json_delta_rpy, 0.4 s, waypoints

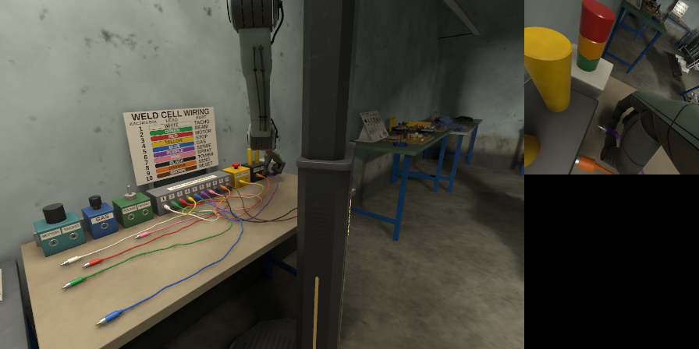R 257 -572 30, 21 21 -95, -53 -79 -30, 0, tips 24 42 127, 29 68 130, 8 54 75, -13 52 68. Base. Camera -198 664 458, 36 -88 -30, -93 -37 -3

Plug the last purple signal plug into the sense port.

{"arm": {"position": {"x": 0.7, "y": 0.1, "z": -1.3}, "rotation": {"roll": -0.2, "pitch": -0.1, "yaw": -0.1}, "thumb": {"thumb_x": 2.0, "thumb_y": 6.0, "thumb_z": -2.0}, "index": {"index_x": -3.0, "index_y": -5.9, "index_z": -3.0}, "middle": {"middle_x": 0.0, "middle_y": -0.1, "middle_z": -0.6}, "ring": {"ring_x": 0.0, "ring_y": 0.0, "ring_z": -1.0}}, "base": {"forward": 0.2, "left": 0.0, "turn_left": 0.1}}
